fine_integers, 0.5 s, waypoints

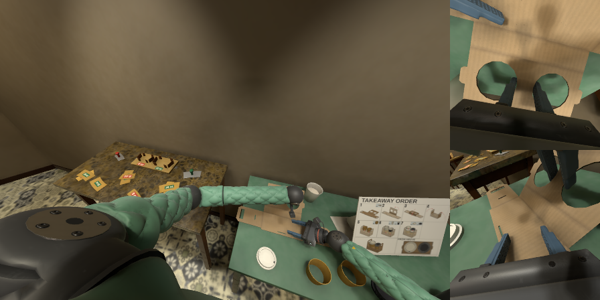R 649 -111 17, 14 86 -49, 99 -16 0, 63. L 758 -35 64, 42 9 -90, -19 98 1, 34. Base. Camera 139 37 875, 69 37 -63, 47 -89 -1
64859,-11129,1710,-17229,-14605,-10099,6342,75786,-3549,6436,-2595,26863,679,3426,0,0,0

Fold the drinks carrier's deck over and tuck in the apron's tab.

64643,-11235,876,-17369,-14701,-9953,6342,69701,-4775,9580,-2222,24045,906,2395,-1,7,0
